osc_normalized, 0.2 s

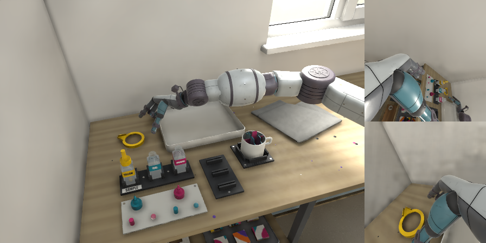R 1109 -486 73, 58 47 -66, 62 -79 -1, 78, tips 21 -8 153, 21 125 154, 9 55 93. L 618 212 355, 35 -92 -18, -82 -39 43, 119, tips 21 13 152, 30 -130 154, 6 -130 154. Base. Camera 821 303 670, 14 -79 -59, -99 -13 -6

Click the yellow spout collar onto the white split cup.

[0.073, 0.047, -0.070, 0.000, 0.000, 0.000, -0.30, 0.000, 0.000, 0.000, 0.000, 0.000, 0.000, 0.000, 0.000, 0.000, 0.000, 0.000, 0.000, 0.000, 0.000, 0.000, -1.00, 0.000, 0.000, 0.000, 0.000, 0.000, 0.000, 0.000, 0.000, 0.000, 0.000, 0.000, 0.000]
